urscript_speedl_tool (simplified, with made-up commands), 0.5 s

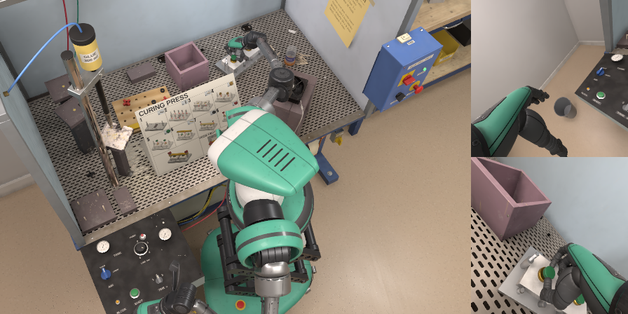R 54 1697 1557, -1 100 2, -75 -2 66, 11, tips 17 28 106, 17 64 108, 6 45 63, -10 43 56, -22 41 51. L -192 1503 349, 0 100 0, 99 0 17, 96, tips 15 12 123, 21 -106 124, 4 -106 125, -13 -107 122, -28 -104 102. Base. Camera 1758, 3 86 52, 100 -4 0

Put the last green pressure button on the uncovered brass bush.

right: speedl(in_tool([0.000, 0.000, 0.007, 0.00, 0.00, 0.00]), a=5)
right: rq_move(255)
right: set_thumb([0.000, 0.000, 0.000])
right: set_index([0.000, 0.000, 0.000])
right: set_middle([0.000, 0.000, 0.000])
right: set_ring([0.000, 0.000, 0.000])
right: set_little([0.000, 0.000, 0.000])
left: speedl(in_tool([0.000, 0.000, 0.000, 0.00, 0.00, 0.00]), a=5)
left: rq_move(0)
left: set_thumb([0.000, 0.000, 0.000])
left: set_index([0.000, 0.000, 0.000])
left: set_middle([0.000, 0.000, 0.000])
left: set_ring([0.000, 0.000, 0.000])
left: set_little([0.000, 0.000, 0.000])
set_base([0.000, 0.000, 0.000])
